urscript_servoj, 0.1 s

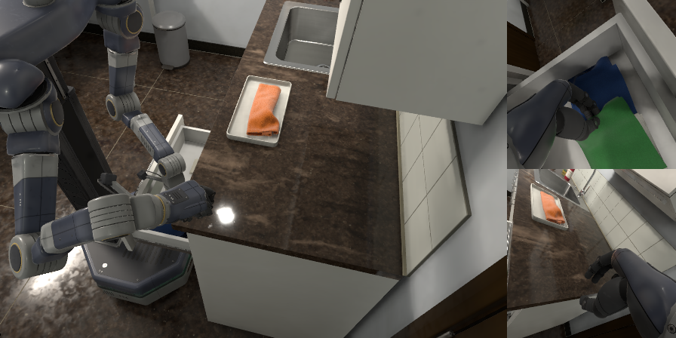R joints 68 56 -46 99 91 -92 -38, 459 -272 1077, 15 21 -97, 55 80 26, 30, tips 15 25 124, 24 69 125, 6 69 125, -10 40 66, -21 39 59. L joints 73 -15 -107 74 -4 -68 -46, 272 -65 660, -6 37 -93, -16 91 37, 0, tips 16 -42 123, 23 -57 125, 6 -56 124, -10 -43 56, -22 -42 51. Torso joints 604. Base. Camera 658 -655 1761, -11 61 -79, 97 23 3
servoj([1.1787, 0.9725, -0.8043, 1.7205, 1.5851, -1.6133, -0.6556]) # right
rq_move(176) # right
set_thumb([0.015, 0.025, 0.124]) # right
set_index([0.024, 0.069, 0.125]) # right
set_middle([0.006, 0.069, 0.125]) # right
set_ring([-0.010, 0.040, 0.066]) # right
set_little([-0.021, 0.039, 0.059]) # right
servoj([1.2788, -0.2682, -1.8754, 1.2886, -0.0723, -1.1833, -0.8004]) # left
rq_move(255) # left
set_thumb([0.016, -0.042, 0.123]) # left
set_index([0.023, -0.057, 0.125]) # left
set_middle([0.006, -0.056, 0.124]) # left
set_ring([-0.010, -0.043, 0.056]) # left
set_little([-0.022, -0.042, 0.051]) # left
set_torso([0.604])
set_base([0.000, 0.000, 0.0000])

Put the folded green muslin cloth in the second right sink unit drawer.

set_thumb([0.015, 0.024, 0.124]) # right
servoj([1.2750, -0.2627, -1.8716, 1.2942, -0.0625, -1.1863, -0.8029]) # left
set_thumb([0.017, -0.051, 0.119]) # left
set_index([0.023, -0.051, 0.123]) # left
set_middle([0.006, -0.051, 0.122]) # left
set_ring([-0.010, -0.042, 0.057]) # left
set_little([-0.022, -0.042, 0.053]) # left
set_base([0.000, 0.000, 0.0003])
